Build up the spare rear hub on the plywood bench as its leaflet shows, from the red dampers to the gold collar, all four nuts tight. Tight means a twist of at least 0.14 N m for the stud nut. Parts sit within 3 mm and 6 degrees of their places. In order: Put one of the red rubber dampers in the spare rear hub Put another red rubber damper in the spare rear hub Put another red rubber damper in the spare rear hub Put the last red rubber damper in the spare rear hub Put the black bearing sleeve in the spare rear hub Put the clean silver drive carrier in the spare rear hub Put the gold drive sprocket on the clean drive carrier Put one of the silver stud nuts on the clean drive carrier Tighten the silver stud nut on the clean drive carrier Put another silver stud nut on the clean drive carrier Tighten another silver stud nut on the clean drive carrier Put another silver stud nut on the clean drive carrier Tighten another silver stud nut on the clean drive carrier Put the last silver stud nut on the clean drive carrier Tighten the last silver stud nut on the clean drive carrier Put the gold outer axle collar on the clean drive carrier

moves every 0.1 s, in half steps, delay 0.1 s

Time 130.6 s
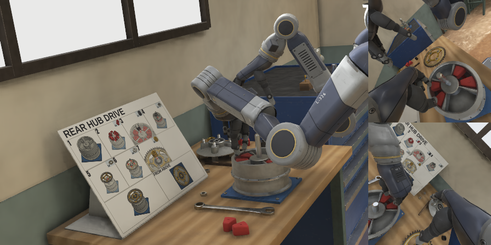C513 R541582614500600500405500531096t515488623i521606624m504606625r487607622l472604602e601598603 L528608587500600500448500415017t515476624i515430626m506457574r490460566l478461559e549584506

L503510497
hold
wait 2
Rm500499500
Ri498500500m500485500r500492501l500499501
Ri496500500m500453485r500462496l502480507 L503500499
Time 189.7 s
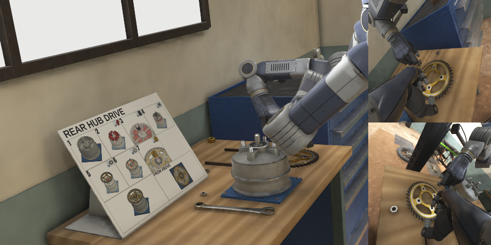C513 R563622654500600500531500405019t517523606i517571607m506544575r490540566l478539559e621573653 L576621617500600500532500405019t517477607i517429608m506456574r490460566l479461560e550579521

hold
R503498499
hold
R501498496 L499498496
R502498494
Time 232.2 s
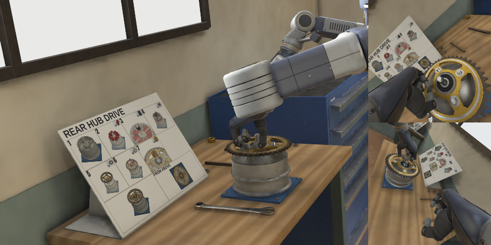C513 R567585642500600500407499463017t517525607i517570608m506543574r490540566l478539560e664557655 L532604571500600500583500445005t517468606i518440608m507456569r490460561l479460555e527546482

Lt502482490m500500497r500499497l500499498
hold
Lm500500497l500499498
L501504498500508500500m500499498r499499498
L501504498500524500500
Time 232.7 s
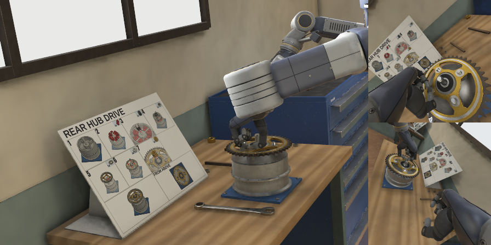C513 R567585642500600500407499463017t517525607i517570608m506543574r490540566l478539560e664557655 L532604571500600500583500444005t518468606i518440608m507456564r490459557l478459552e527546482

L501504498500536500500
L500504500500540500500m500499499r500498499l500499499e503482467
L500504500500540500500
L500504500500538500500
L502504501500530500500e501482484
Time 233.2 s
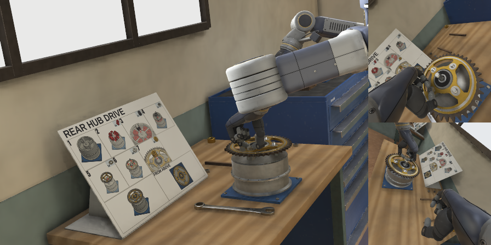C513 R567585642500600500407499463017t517525607i517570608m506543574r490540566l478539560e664556655 L532604571500600500561500421006t521468606i518440608m507455563r490457556l478458551e528543475

L502504501502516501500
hold
hold
L503500499500500500500
hold
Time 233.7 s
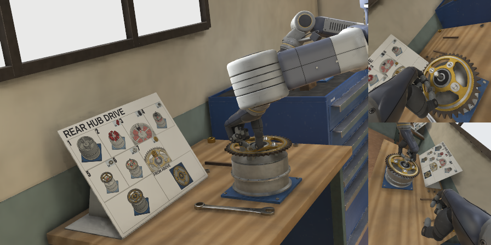C513 R567585642500600500407499463017t517525607i517570608m506543574r490540566l478539560e664556655 L532604571500600501554501416006t522468607i518440609m507454563r490457556l478458551e528540472

Lt496482490i504519487
hold
L501498498500500500500
hold
hold
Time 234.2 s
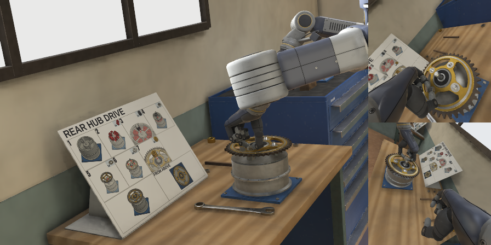C513 R567585642500600500407499463017t517525607i517570608m506543574r490540566l478539560e664556655 L532604571500600500555500416006t521468607i518440609m507454563r490457556l478458551e528540472

hold
Rt500501500i500499500 Lt498483491i504519488
Rt500502500 L503502497t498491496i502510495
Rt500505498i500495498m500500498r500500499l501501498 L505504498500506500500t500501500i501500500
Rt500502499i500498499m500501500r499500500l501500500 L505506498t500502500i500498500
Rt501504499i501496499m500500498r500500498l500501498 Lt500504501i499497500
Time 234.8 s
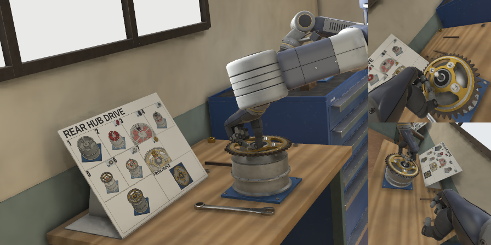C513 R567585642500600500407499463014t517527606i517568607m506543574r490540565l479539559e664556655 L532604571500600500554500416006t521468607i518440609m507454563r490457556l478458551e528540472

Rt500498501i500501501m500500501r500500501l500500501 Lt500504500i499496499
Lt499505501i499492500m500501503r500502502l500501502
Rm500500502 Lt498502499i499492499m500502507r500501504l500501503
Lt497501499m500502507r500502507l501502506
Li500500499m499501507l501501503
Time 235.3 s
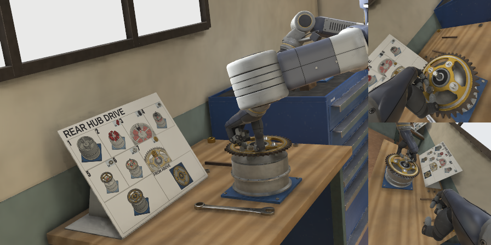C513 R567585642500600500407499463014t517527606i518567607m506543574r490540566l479539560e664556655 L532605571500600500552500415015t520474607i517432608m507456566r490458558l478459552e528541472

Li500502500m499500505r500500504
Lr500500502l500500502
Lr500500502
Lr500500502
L501498498r500500502l500500502
R489502494500508500500 L501490498m500500501r500501501
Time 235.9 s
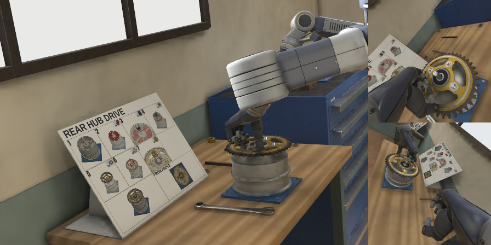C513 R567585642500600500407499463014t517526606i518567607m506543574r490540566l479539560e664556655 L532605571500600500552500415015t518474606i517432608m506457573r490459565l478460558e528541472

R472508490500520500500 L501478496
R448520486501538498500 L500464487l501501501
R424534481501556498500 L499452472
R407542475502566501500 L493448445e517460443
R400548472501570503500 L492454419e533456416
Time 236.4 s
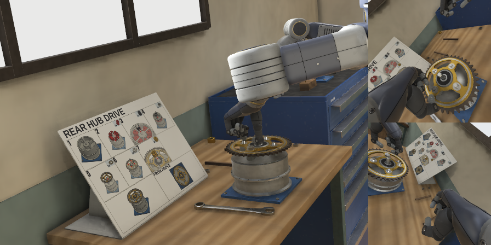C513 R556590640501600499401501489014t517526606i518567607m506543574r490540566l479539560e655557659 L532597569500600500553500415015t518474606i517432608m506457574r490460566l479461560e529536469

R396552471501574503500 L491462397e553460395
R395556473502574501500 L488466386500500500500e572466387
R397558473504574501500 L487472382e589472387
R398560476504574501500 L487478382e603476396
R402560477501570503500 L488484386e609486410
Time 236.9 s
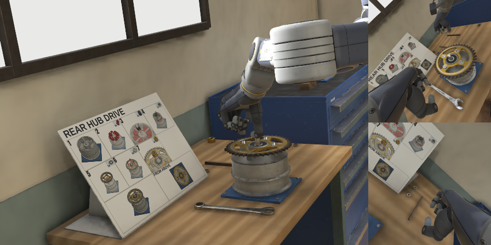C513 R527605633501600499416501554014t517526606i518567607m506543574r490540566l479539560e618565658 L528587541500600500553500415015t518474606i517432608m506457574r490460566l479461560e546526440

R410560478501566503500 L488492392e604500430
R430552482502554501500 L490496412e587504449
R451542488502538501500 L494502437e562508468
R474526495502522501500 L497502465
R492508499 L500500487
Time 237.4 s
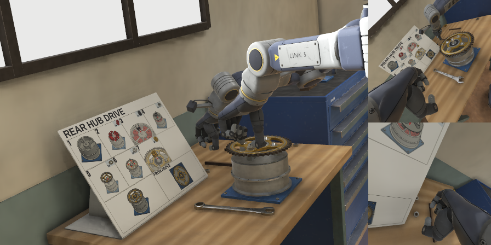C513 R505619628500600500455500589014t517526606i518567607m506543574r490540566l479539560e588568640 L525585515500600501553501415015t518474606i517432608m506457574r490460566l479461560e572525423

hold
hold
hold
R502500501
R502504501500502500500
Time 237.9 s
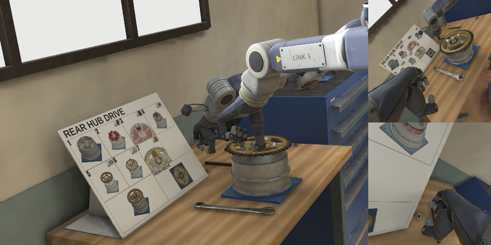C513 R504620628500600501459499591014t517526606i518567607m506543574r490540566l479539560e586568638 L525585514500600500553500415015t518474606i517432608m506457574r490460566l479461560e573526422

R502516501500508500500
R500530500500512500500 L504500501
R499544502500514500500
R499550502500514500500
R502546501500510500500
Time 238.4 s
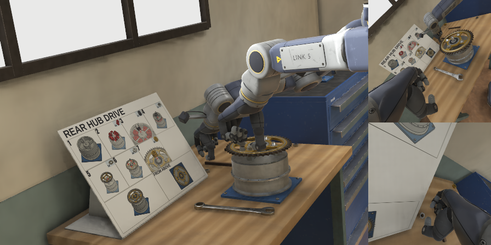C513 R504627628500600501466500594014t517526606i518567607m506543574r490540566l479539560e585570635 L525586514500600500553500415015t518474606i517432608m506457574r490460566l479461560e573526422

R502536501
R502526501
R502516501499500502500
R504506501
hold
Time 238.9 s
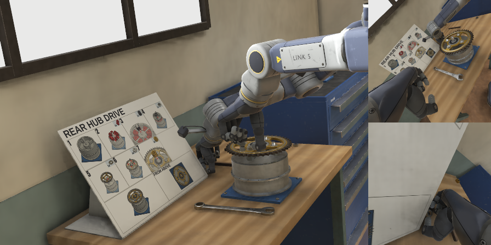C513 R503636628500600500470500595014t517526606i518567607m506543574r490540566l479539560e584573631 L525586514500600500553500415015t518474606i517432608m506457574r490460566l479461560e573526422

R502500501
hold
Rt500505500i500496500
L502498501
Ri500496500
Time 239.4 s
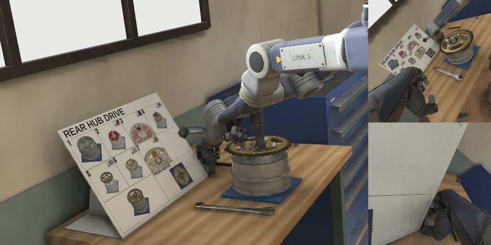C513 R503637628500600500470500595013t517527606i518567607m506543574r490540566l479539560e585574631 L525586514500600500553500415015t518474606i517432608m506457574r490460566l479461560e573526422

Ri500495500
Rt500501500
Rt501502500i501495500
Rt500499500i500499500
Rt500501498i500498498m500500498r500500499l500500499
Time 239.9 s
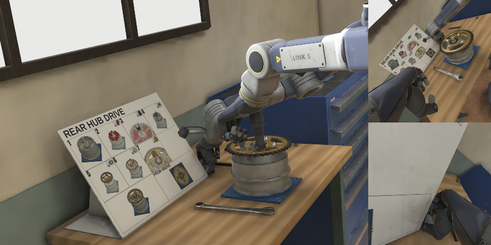C513 R503637628500600500470500595006t517531607i518561608m506543574r490540566l479539560e585574631 L525586514500600500553500415015t518474606i517432608m506457574r490460566l479461560e573526422

Rt501504497i501496497m500500497r500500497l501500497
Rm500500497
Rt501505499i501495499m500500497r500500497l501500497
R502496501t500504499i501494498m500500497r500500497l501500497
R502490501m500500497r500500497
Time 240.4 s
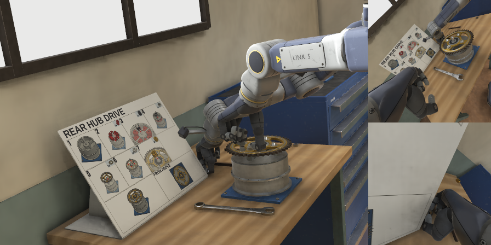C513 R503637628500600500470500595005t518532606i518560607m506543571r490540563l479539557e585574631 L525586514500600500553500415015t518474606i517432608m506457574r490460566l479461560e573526422

R503478499t500505498m500500497r500500497l500500498
R504458499500498500500m500500497r500500497l500500498
R508438496500494500500
R517418489500486500500m500500497r500501498l500501498
R529406476500474500500e520476541
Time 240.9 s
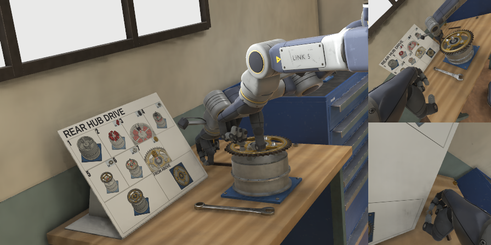C513 R504628628500600500468500595005t518532606i519560608m506543566r491540559l479539553e585572634 L525586514500600500553500415015t518474606i517432608m506457574r490460566l479461560e573526422

R545404460500454500500e533476551
R562412447501438498500m500501498r499501499l500501499e547482554
R575424435501426498500e558488552
R582440427498416499500e564490547
R585458423499412497500m500501500r500501499l500501500e568492542
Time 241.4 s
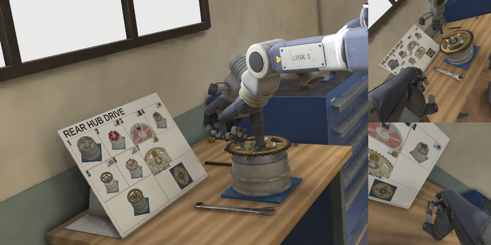C513 R517604616499600501429499570005t518532606i519560608m506544563r490541557l478541551e596567647 L525586514500600500553500415015t518474606i517432608m506457574r490460566l479461560e573526422

R585470423499412497500e564490535
R581482424498414499500e564490530
R574492430498420499500e556492523
R561500445498438499500e541494516
R543506462498458499500
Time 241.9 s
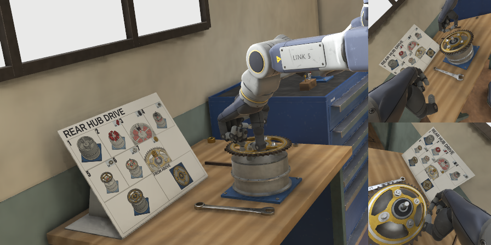C513 R539597596499600501400499498005t518532606i519560608m506545563r490542556l478542551e613565656 L525586514500600500553500415015t518474606i517432608m506457574r490460566l479461560e573526422

R522504480498478499500
R506500494498492499500
hold
R502500501
hold
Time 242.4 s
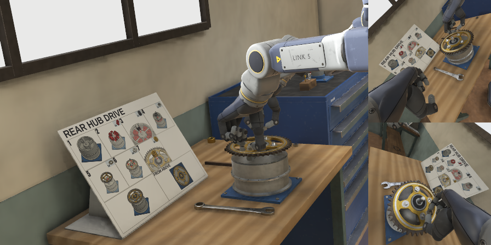C513 R544597591500600500402500478006t518532606i519560608m506545563r490542556l478542551e617564658 L525586514500600500553500415015t518474606i517432608m506457574r490460566l479461560e573526422

R504500499
R506504500
R506510502
R504516501
R504518501
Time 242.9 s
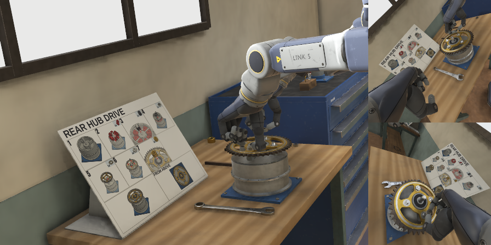C513 R545599591500600500402500478006t518532606i519560608m506545563r490542556l478542551e618565658 L525586514500600500553500415015t518474606i517432608m506457574r490460566l479461560e573526422

R503518499
R503514499
R502508501500506500500
R502504501500528500500
R504502501500550500500
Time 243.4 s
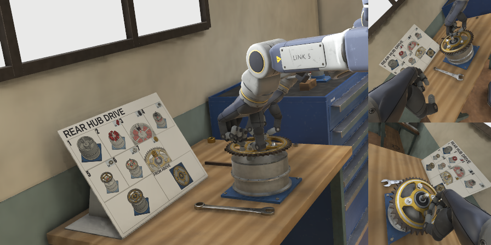C513 R545603591500600500402500483005t518532606i519560608m506545563r490542556l478542551e620567657 L525585514500600500553500415015t518474606i517432608m506457574r490460566l479461560e573526422

R504502501500558500500e460532467
R504502501500560500500
R504502501500562500500
R504502501501562498500e441526455
R504502501503560499500
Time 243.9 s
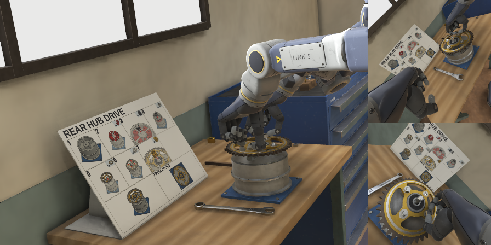C513 R545603591499600499407500536005t518532606i519560608m506545563r490542556l478542551e610576647 L525586514500600500553500415015t518474606i517432608m506457574r490460566l479461560e573526422

R504502501502558501500
R503502499500546500500t499504498r500501500e453500469
R503502499500536500500e435438512
R504502501500532500500e425400527
R503500503501528498500e437406519
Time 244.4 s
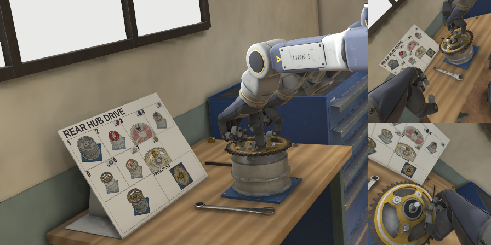C513 R546603590499600500431499572005t517533606i519560608m506545563r490543556l478542551e594574640 L525586514500600500553500415015t518474606i517432608m506457574r490460566l479461560e573526422

R503500503501518498500e466448505
hold
hold
hold
Rt500502499i500497499
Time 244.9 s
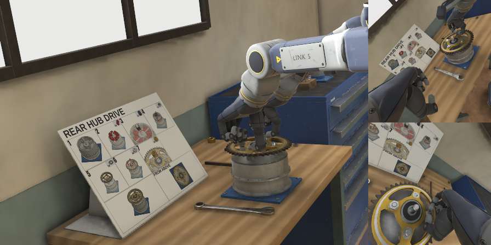C513 R546603591500600500439499579005t517532606i519560608m506545563r490543556l478542551e586562642 L525586514500600500553500415015t518474606i517432608m506457574r490460566l479461560e573526422

Rt499500500i500501500e495488502
Rt500498500i500502500
Rt500496501i500503500
Rt500495501i500504500
Rt500496500
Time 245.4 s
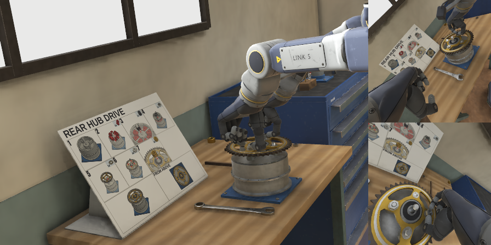C513 R546603591500600501439499579010t517530607i518563608m506545563r490543556l478542551e585560643 L525586514500600500553500415015t518474606i517432608m506457574r490460566l479461560e573526422

Rt500499499i499503500m500499504r500499502l500499501
Rm500499506r500500504l501498505
R503498499m500500506r500499505l500499503e497490503
Rm500500506r500499503l501498504e494484504
R492498493500494500500m500499505r500497504l501498503e485472501
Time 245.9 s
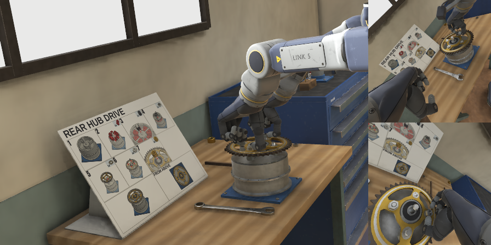C513 R546603591500600500439500579013t517528606i518566608m506544569r490542561l478540555e585559643 L525586514500600500553500415015t518474606i517432608m506457574r490460566l479461560e573526422

R477498480500488500500m500499504e474462495
R483498475500484500500r500499503l500500502e474458495
R506498477500482500500r500500502e482458502
R531498502500480500500e511466525
R552498541500480500500l500500501e552472558
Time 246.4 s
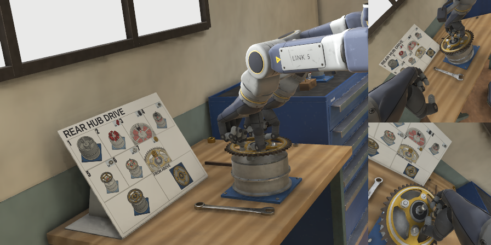C513 R544603586500600501429500571013t517528606i517567608m506543574r490540565l479539559e580550642 L525586514500600500553500415015t518474606i517432608m506457574r490460566l479461560e573526422

R536500557498482499500e569474566
R501500547498482499500e555472548
R468498508499482502500
R453498459500482500500
R471500442500488500500
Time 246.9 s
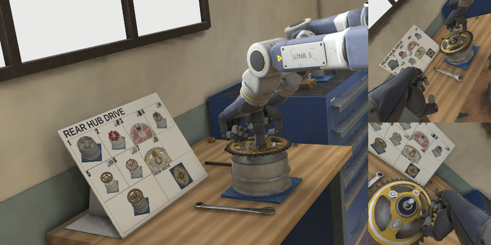C513 R545603594500600500418500557013t516527606i517567608m506543574r490540565l479539559e590543653 L525585514500600500553500415015t518474606i517432608m506457574r490460566l479461560e573526422

R503498454t504500500
R537500498e504498501
R550498545500500500500e548486540
R531498559t499500500e560482548
R497500546
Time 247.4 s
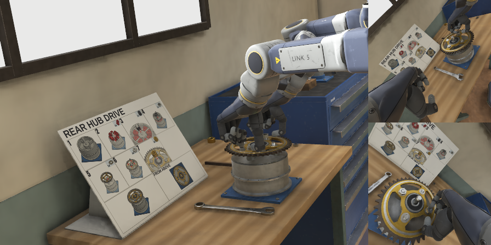C513 R549603592500600500416500554014t518527607i517568608m506543574r490540565l479539559e588543652 L525586513500600500553500415015t518474606i517432608m506457574r490460566l479461560e573526422

R467500504
R453500457
R474500440e440512454
R505498453t505501499e462510468
R535500495e503502503
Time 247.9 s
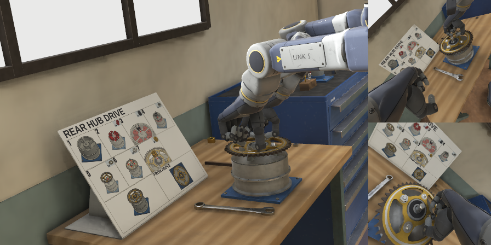C513 R543603587500600500416500554014t516527607i517567608m506543574r490540565l479539559e585544649 L525586514500600500553500415015t518474606i517432608m506457574r490460566l479461560e573526422

R550498545e550490540
R532498562e562482548
R499500546
R467500504
R452500454
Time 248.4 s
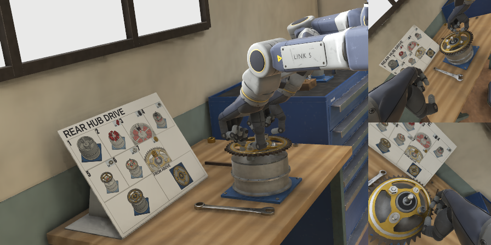C513 R547603596500600500416500554013t518527606i517567608m506543574r490540565l479539559e593542655 L525585514500600500553500415015t518474606i517432608m506457574r490460566l479461560e573526422

R474500440
R505498453e462508468
R537500496t501501500e503498503
R550498545e550490540
R530498561e562484548
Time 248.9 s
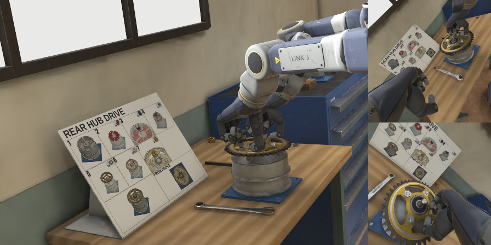C513 R546603588500600500415500553014t518527606i518568608m506543574r490540565l479539559e585544649 L524586513500600500553500415015t518474606i517432608m506457574r490460566l479461560e573526422

R498500548e541486529
R467500504e491498495
R452500454e444510460
R474500440e441514455
R505498453e464512469
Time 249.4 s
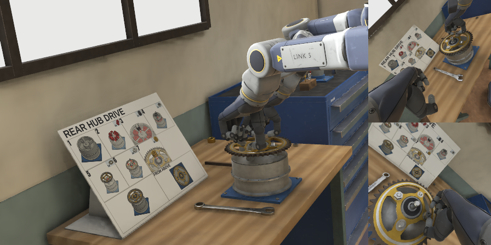C513 R543603590500600500415500553015t515526607i517567608m506543574r490540565l479539559e588542652 L525585514500600500553500415015t518474606i517432608m506457574r490460566l479461560e573526422

R537500496e504504501
R550500545e550492540
R530498561e562484548
R499500546e540484531
R467500504
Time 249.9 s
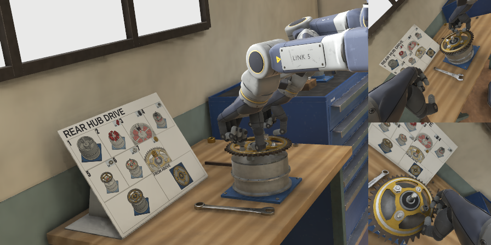C513 R549603595500600500416500554013t517527607i517567608m506543574r490540565l479539559e592542654 L525585514500600500553500415015t518474606i517432608m506457574r490460566l479461560e573526422

R452500454
R474500440
R505498453e463512466
R537500496e503500503
R550498545e550490540
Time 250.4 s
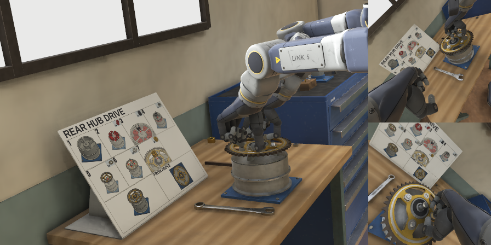C513 R544603586500600500416500554013t517527607i517567608m506543574r490540565l479539559e584544648 L524586513500600500553500415015t518474606i517432608m506457574r490460566l479461560e573526422

R530498561e562482548
R499500546e540484531
R467500504e491498495
R452500454e444510460
R474500440e440514452
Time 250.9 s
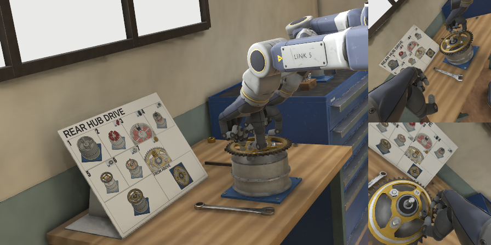C513 R545603594500600500416500554014t515526607i517567608m506543574r490540565l479539559e592541654 L525585514500600500553500415015t518474606i517432608m506457574r490460566l479461560e573526422

R505498453e464512469
R537500496e505506504
R550498545e550492540
R530498548e547486537
R494500513
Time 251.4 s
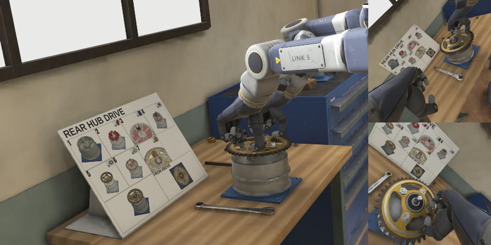C513 R549603591500600500416500554014t517527607i517568608m506543574r490540565l479539559e588543651 L525586513500600500553500415015t518474606i517432608m506457574r490460566l479461560e573526422

R474500489
hold
hold
hold
hold
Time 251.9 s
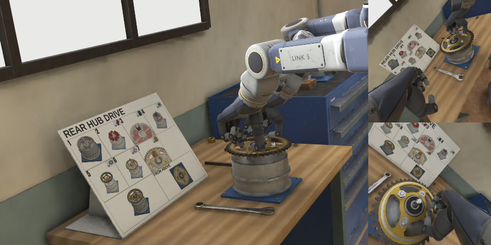C513 R545603591500600500416500554013t517527607i517567608m506543574r490540565l479539559e588542651 L525586514500600500553500415015t518474606i517432608m506457574r490460566l479461560e573526422

hold
hold
R501500503
R501500504
hold
